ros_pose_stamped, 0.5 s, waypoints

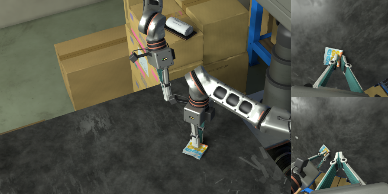R 570 54 120, -1 38 -93, 3 -93 -38, 0. L 529 206 21, 4 3 -100, -80 -59 -5, 13. Camera 988 1147 1227, -21 -70 -69, -93 36 -8
right_pose: {position: {x: 0.5702, y: 0.0542, z: 0.1205}, orientation: {x: -0.981, y: -0.017, z: 0.002, w: 0.192}}
right_gripper: {position: 0.0000}
left_pose: {position: {x: 0.5288, y: 0.2056, z: 0.0209}, orientation: {x: -0.892, y: 0.450, z: -0.011, w: 0.021}}
left_gripper: {position: 0.0133}

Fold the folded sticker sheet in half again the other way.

right_pose: {position: {x: 0.5703, y: 0.0539, z: 0.1209}, orientation: {x: -0.981, y: -0.017, z: 0.001, w: 0.192}}
right_gripper: {position: 0.0003}
left_pose: {position: {x: 0.5282, y: 0.2064, z: 0.0533}, orientation: {x: -0.893, y: 0.450, z: -0.002, w: 0.009}}
